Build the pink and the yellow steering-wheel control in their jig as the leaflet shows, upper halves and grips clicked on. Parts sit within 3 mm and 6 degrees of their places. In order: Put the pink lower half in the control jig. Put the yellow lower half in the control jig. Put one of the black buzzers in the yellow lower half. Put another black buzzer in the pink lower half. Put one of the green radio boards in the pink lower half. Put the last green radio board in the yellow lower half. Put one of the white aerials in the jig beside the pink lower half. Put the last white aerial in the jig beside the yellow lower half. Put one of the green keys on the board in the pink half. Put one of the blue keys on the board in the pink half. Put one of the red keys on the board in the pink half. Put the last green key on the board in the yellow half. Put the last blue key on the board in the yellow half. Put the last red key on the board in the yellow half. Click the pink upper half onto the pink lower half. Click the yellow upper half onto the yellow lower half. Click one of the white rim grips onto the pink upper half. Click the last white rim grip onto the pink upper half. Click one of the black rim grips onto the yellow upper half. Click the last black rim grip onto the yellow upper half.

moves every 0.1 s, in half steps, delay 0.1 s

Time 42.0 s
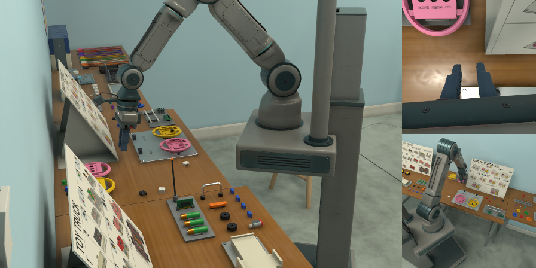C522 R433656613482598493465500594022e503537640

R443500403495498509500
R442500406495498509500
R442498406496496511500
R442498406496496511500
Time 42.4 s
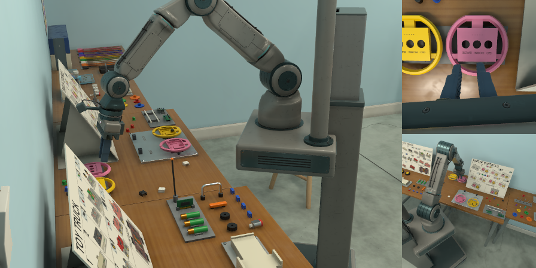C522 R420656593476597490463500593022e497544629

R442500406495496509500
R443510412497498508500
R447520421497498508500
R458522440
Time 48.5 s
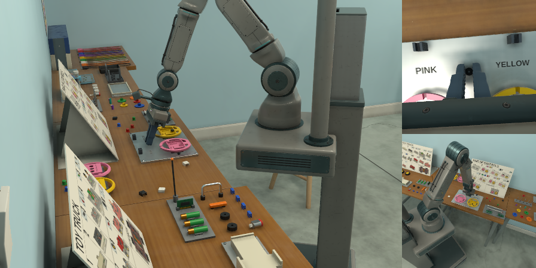C522 R451667650467594490472500596011e508533663

hold
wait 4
R500500500500500500511
hold
hold
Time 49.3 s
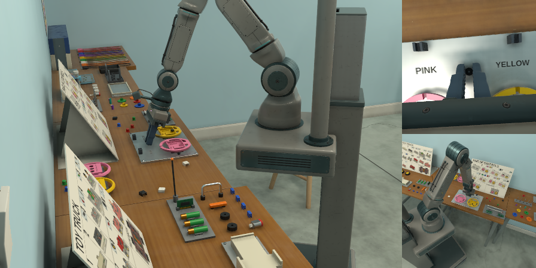C522 R451667650467594490472500596019e508533663

hold
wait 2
R500498500502500495500
R500496500503500488500
R499494498506500480500
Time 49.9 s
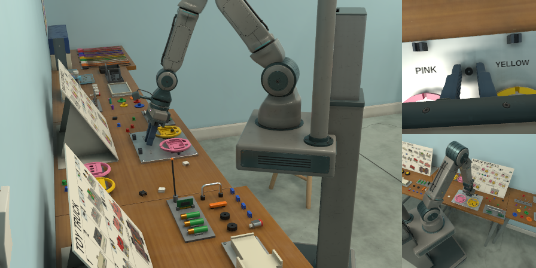C522 R451667650469595491472500596022e508533662

R499492498509500472500
R499490498511500466500
R500492500511500466500
R500496500508500474500
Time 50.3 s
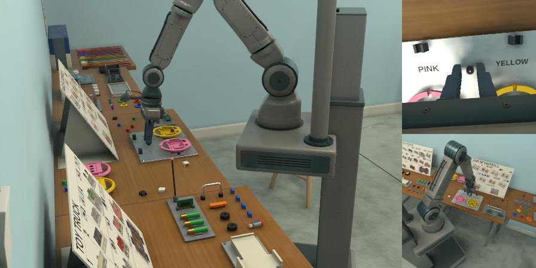C522 R450665650489599497472500596022e507534658

R500498500505500482500
R500498500
hold
R500500500
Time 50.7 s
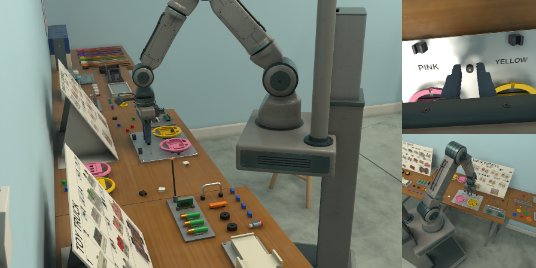C522 R450664650500600500472500596022e503536656

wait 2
R499504503
R499508503
R499512503
R500512500
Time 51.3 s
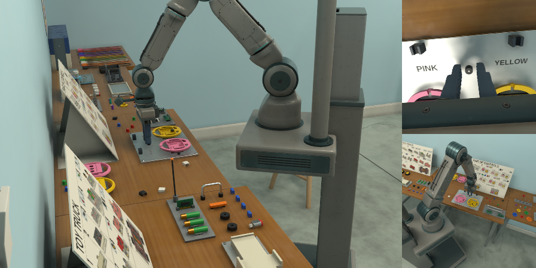C522 R450666650500600500472500596022e503537656

hold
hold
hold
R500500500500500500486
hold
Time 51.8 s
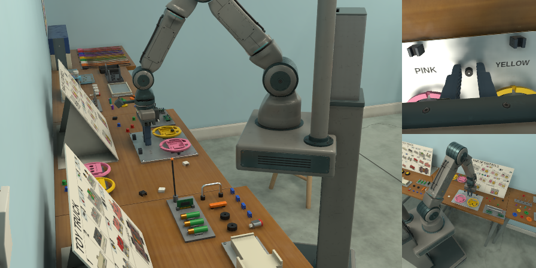C522 R450667650500600500472500596022e502538656

hold
hold
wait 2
R500490500500500500490
R502478499
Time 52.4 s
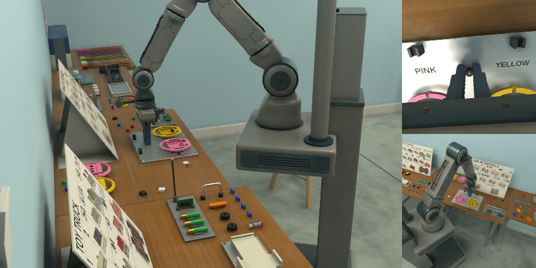C522 R450667650500600500472500596011e502538656

R508462498
R520454495
R544458486
R569472477
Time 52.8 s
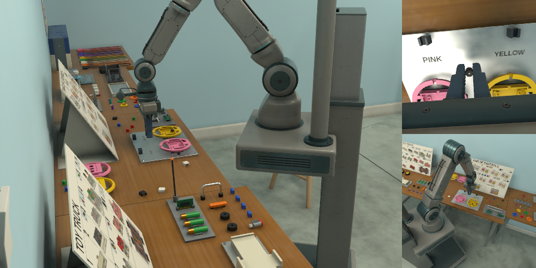C522 R453659649500600500472500596011e507533656

R590488471
R600498468
R587506473
R565514478
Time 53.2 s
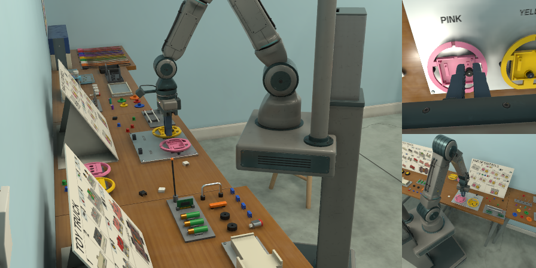C522 R472657643499600500472500596011e519526652

R537520489
R515520495
R504512498
hold
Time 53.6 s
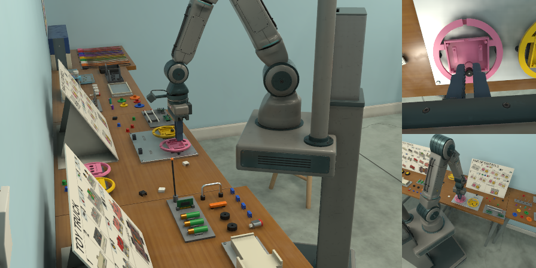C522 R478660641500600500472500596011e520525650

hold
R500500500
R501506502507500501500
R501510502515500504500
R502512499518500505500
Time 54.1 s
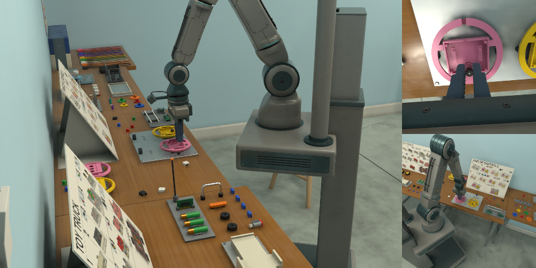C522 R478661641499600503472497596011e520525649

R500510500518500505500
R501508502512500503500
R500508500505500502500
R502506499
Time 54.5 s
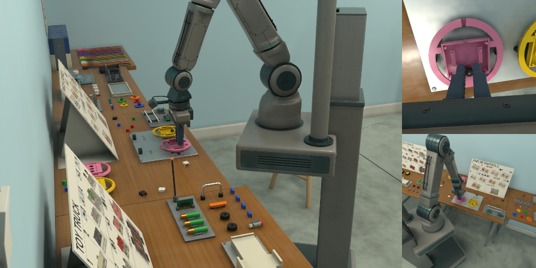C522 R478663641497599513473486595011e519526640

R501502497
R501502497492500497500
R500502500482500495500
R499502503480500494500
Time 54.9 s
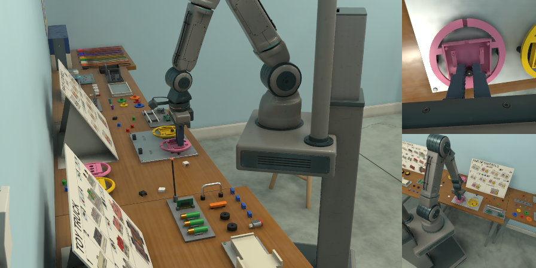C522 R479664640498599510473490596011e518527640

R499502503483500497500
R500502500490500498500
hold
hold
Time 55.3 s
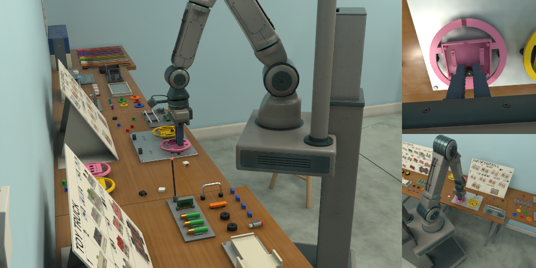C522 R479664641500600500473500596011e516527650

R500500500500500500510
R500500500500500500507
hold
hold
hold
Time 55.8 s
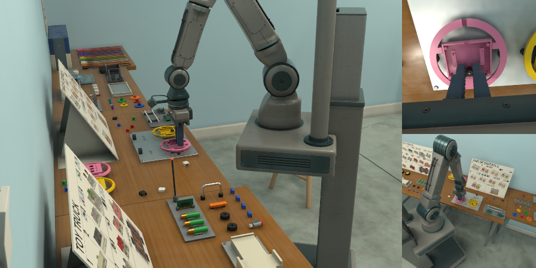C522 R479664641500600500473500596013e516527650

hold
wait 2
R500492500
R500482500
R499468503
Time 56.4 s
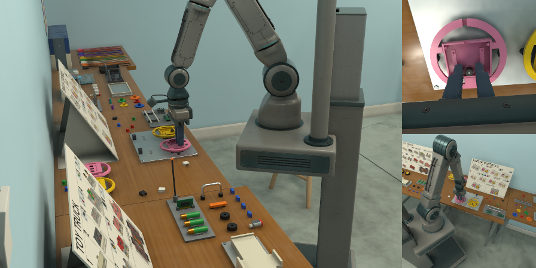C522 R479664641500600500473500596018e517527650

R499462507500500500533
R496468524
R491482546
R486494573
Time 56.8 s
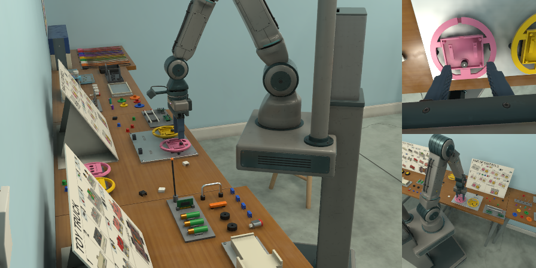C522 R478657644500600500473500596051e523524652

R482498593
R480500602
R479500605
R480502607
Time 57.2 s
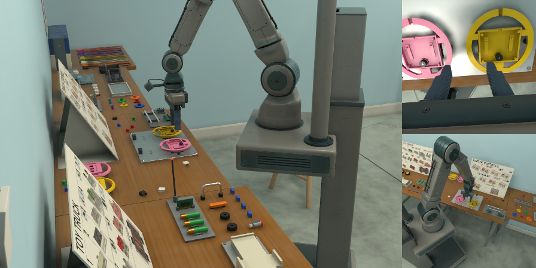C522 R474656663500600500473500596051e523524660

R480500609
R480500609
R480500607
R480500607
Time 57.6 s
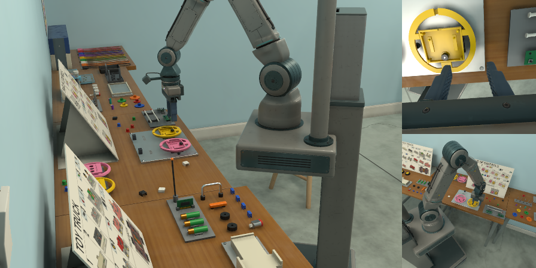C522 R470656686500600499473501596051e521527671

R480502607
R482510599
R483518585501498502500
R487520561
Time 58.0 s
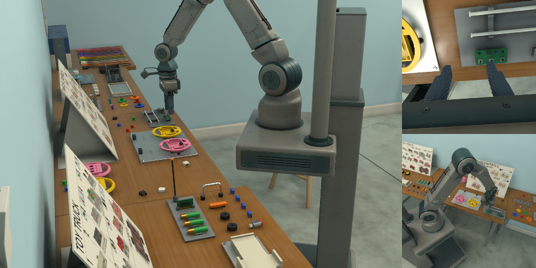C522 R467658707500600499472501596051e519532682

R492518539
R498510519
hold
hold
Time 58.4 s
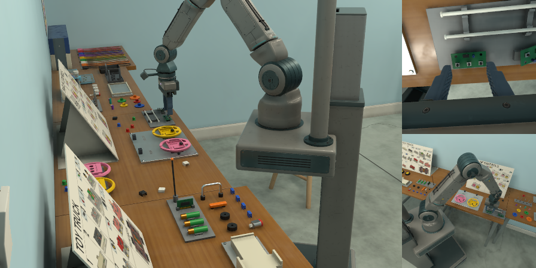C522 R465661715500600500472500596051e517537688

hold
R500508500
R500516500
R500522500
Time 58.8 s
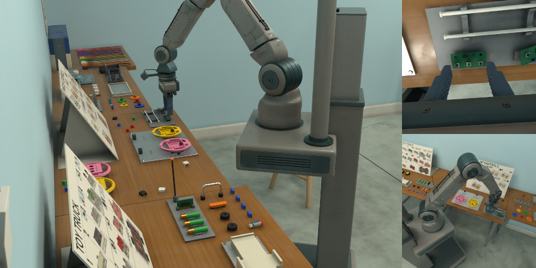C522 R465662714500600500472500596051e517537688

R500520500
R500512500
hold
hold
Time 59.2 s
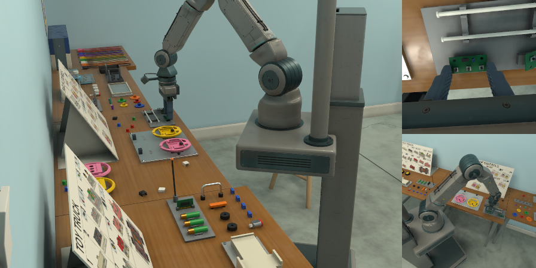C522 R465665715500600500472500596051e515539689

R500500500500500500485
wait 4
R500500500500500500494
hold
hold
R500490500
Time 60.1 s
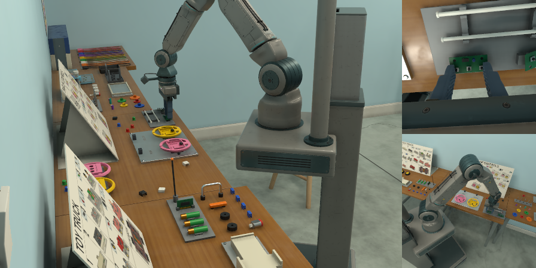C522 R465665715500600500472500596040e515539689

R499480498
R500466491
R504460480
R506466457
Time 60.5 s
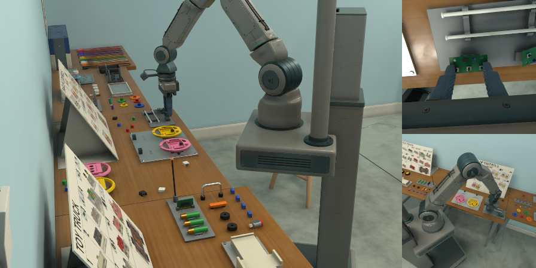C522 R465660713500600500472500596040e517537688

R510478431
R513490410
R515496396
R516500389
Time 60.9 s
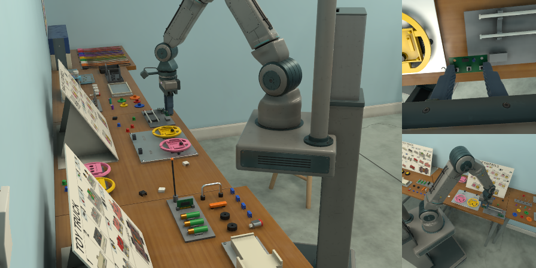C522 R467656698499600500472500596040e520531679

R518500388499500498500
R518500388
R516500389
R516500389
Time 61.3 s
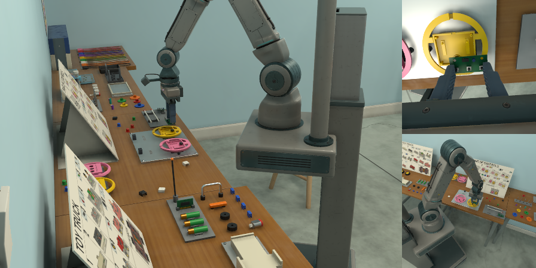C522 R471656675500600500472500596040e521527668

R517500390
R517500390
R517500395
R515506414
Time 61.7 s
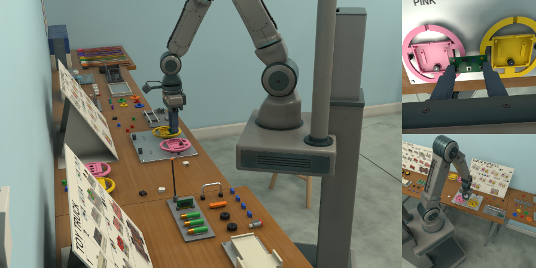C522 R474656652500600500472500596040e522524657

R510514438
R505518464
R501518484
hold
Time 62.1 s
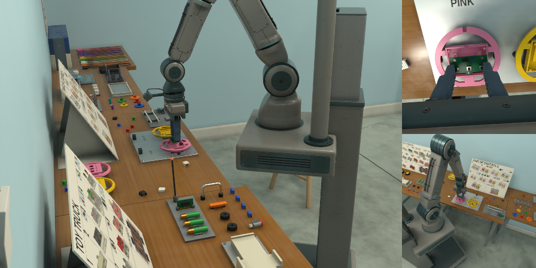C522 R475659640500600500472500596040e520525650

R500504500500502500500
hold
hold
hold
R501504502
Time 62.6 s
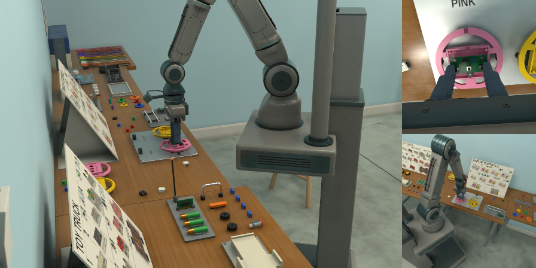C522 R475660640500600500473500596040e519526650

R501510502
R503512501
R500512500
R500510500
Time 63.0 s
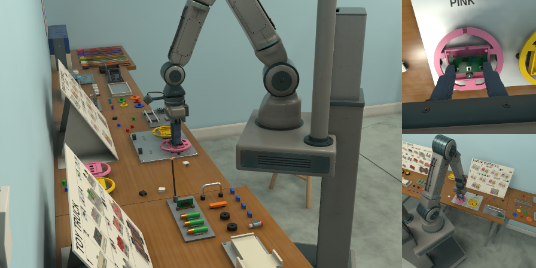C522 R476662640500600500473500596040e517526650

R500510500
hold
hold
hold
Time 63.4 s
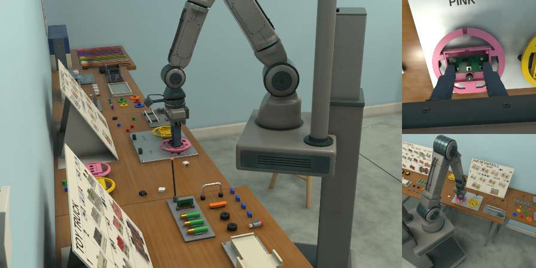C522 R476663640500600500473500596040e516527650

R500500500500500500510
R500500500500500500507
hold
hold
hold
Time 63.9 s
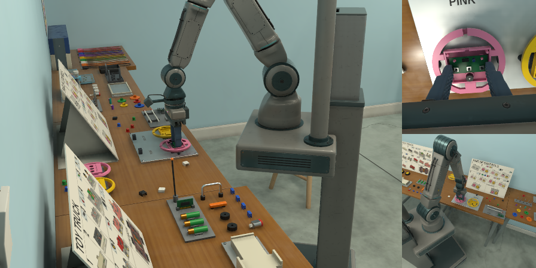C522 R476664640500600500473500596047e516527650

hold
R500490500
R500480500
R499470503500504500500
R497466512500510500504
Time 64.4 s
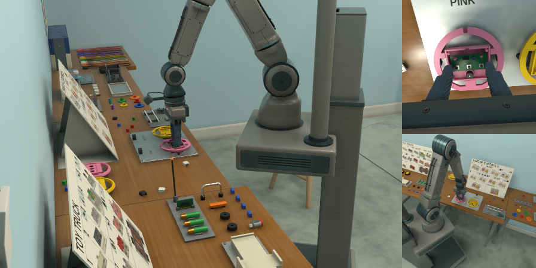C522 R476661640500600500473500596047e518526650

R493474532503524501500
R489486552504540500500
R484498569506556499500
R481500586507568497500
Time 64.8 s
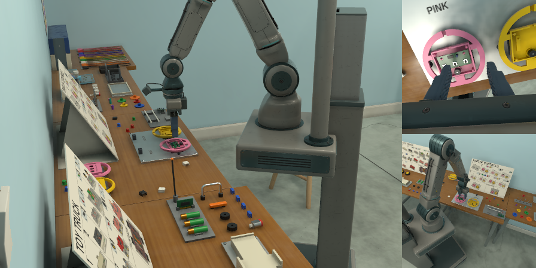C522 R474656648500600502494498600051e522524651

R480500593507574497500
R482500593507576497500
R482500593507574497500
R482500593506574495500
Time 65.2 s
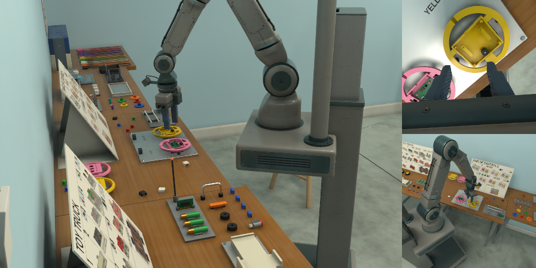C522 R470656667505600506546493588051e518526653

R482500593506574495500
R481500591506574493500
R482500588504574494500
R482502588503576492500e462532538
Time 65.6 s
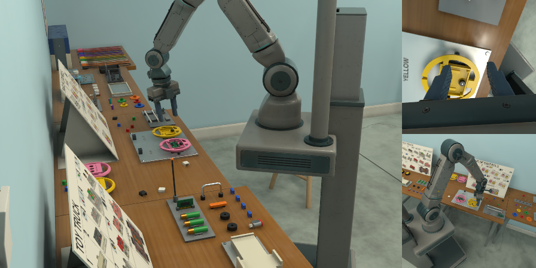C522 R466656686512599505585487552051e511530657

R483500590501576493500e461534540
R481500591501574493500e461538540
R479500587501572493500
R481502586498574492500
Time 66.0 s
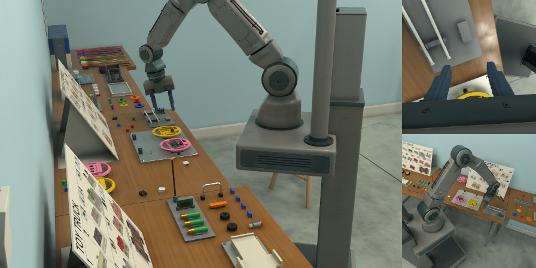C522 R463656705519598497598481500051e503538665

R479500587497574493500
R479500587497574495500
R478500585496574495500
R478500585496574495500
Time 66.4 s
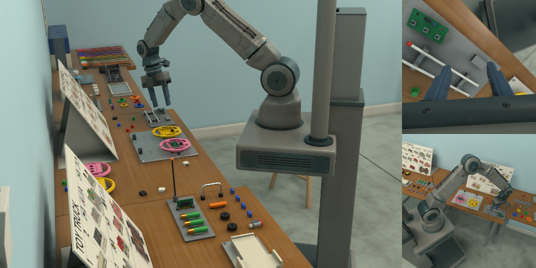C522 R459656723519597485583476450051e496548676

R479502583494570496500
R480504571494562496500
R486508551495546498500
R492512530497528499500
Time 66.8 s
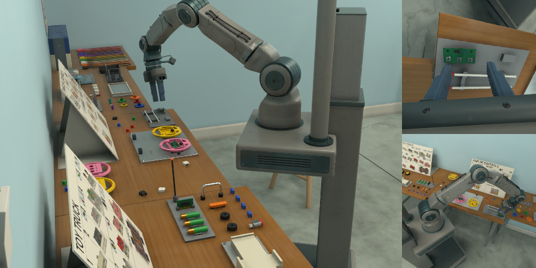C522 R455657739512596473549471418051e493560689

R497508512500512500500
R499504503501504502500
hold
hold
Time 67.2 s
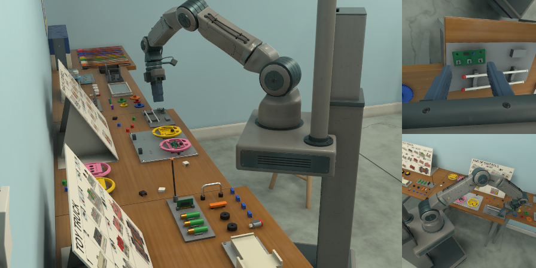C522 R454658741509595472542471414051e493564692

R501504497
R502512495499502503500
R503524492
R503530492
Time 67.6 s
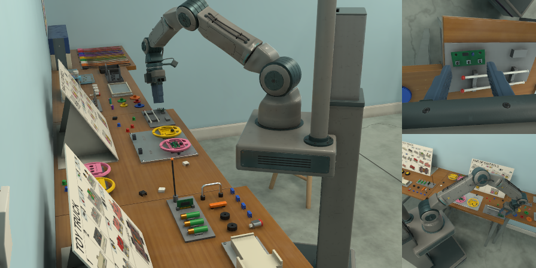C522 R454660741508596471541471414051e493563692

R501528493
R502518495
R503508496
hold
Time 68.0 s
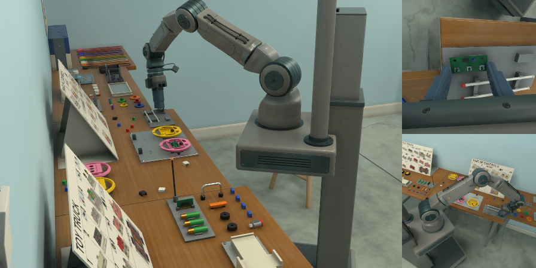C522 R455665739508595471541471414051e492565692

hold
R500500500500500500485
hold
hold
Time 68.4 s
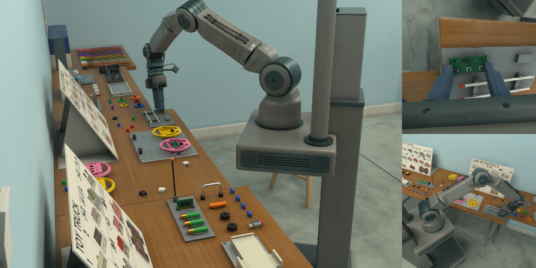C522 R455665739508595471541471414040e492565692

hold
hold
R500500500500500500494
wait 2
R499492503
R498480505
R499466507500496500500
R499458503501488502500
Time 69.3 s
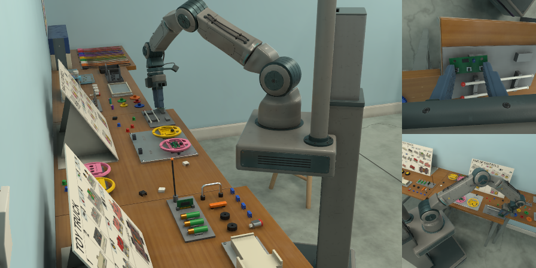C522 R454663740508596471541471414040e492564692

R502464490503474501500
R507476472504458500500
R510490456505442502500
R515496447506432504500
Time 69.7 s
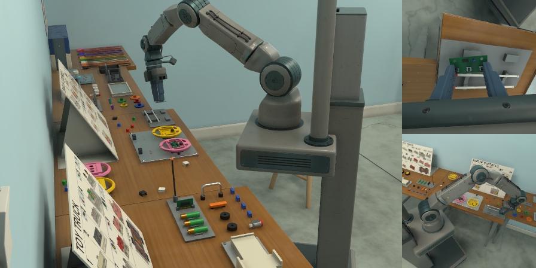C522 R455656738512596475556472422040e493559689

R516500444506428504500
R513500443505428506500
R513500443503428507500
R513498443503428505500
